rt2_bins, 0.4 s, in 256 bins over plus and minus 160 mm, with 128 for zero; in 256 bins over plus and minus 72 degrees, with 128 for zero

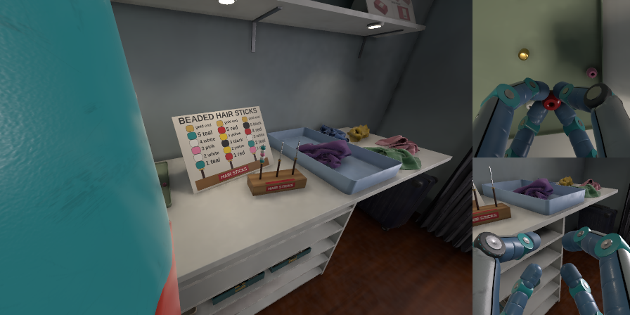R 319 -29 147, 85 53 0, 38 -61 -70, 30, tips 0 -22 123, 22 0 123, 0 21 123, -22 0 123. L 94 713 131, 0 1 -100, 90 44 0, 11, tips 0 12 124, 12 0 123, 0 -13 124, -13 0 123. Base. Head 58 28. Camera 124 78 406, 47 75 -47, 85 -53 0

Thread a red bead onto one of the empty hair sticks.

0 128 128 128 128 128 128 196 128 128 128 128 128 128 128 128 128 128 128 128 144 71 171 128 128 127 255 128 128 128 128 128 128 128 128 128 128 128 128 128 128 128 128 128
